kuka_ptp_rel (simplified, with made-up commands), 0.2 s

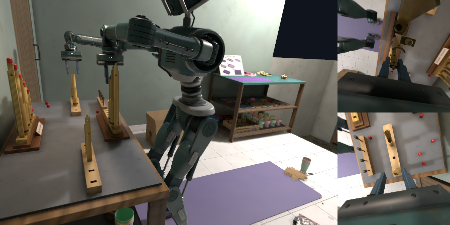R joints 81 52 -71 52 -82 96 -90, 550 -421 207, -1 34 -94, 100 1 0, 43. L joints 100 17 -93 101 -80 88 -5, 397 3 241, -1 0 -100, 100 2 -1, 21. Torso joints 430. Base. Camera 563 1011 456, -40 -85 -33, -91 40 8

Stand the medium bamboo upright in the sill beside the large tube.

R: PTP_REL {A1 -1.91, A2 -0.20, A3 -0.13, A4 -0.28, A5 0.01, A6 -1.95, A7 -0.77}
L: PTP_REL {A1 0.10, A2 0.16, A3 -0.04, A4 0.42, A5 -0.29, A6 -0.16, A7 0.31}
L: GRIP(31.4)
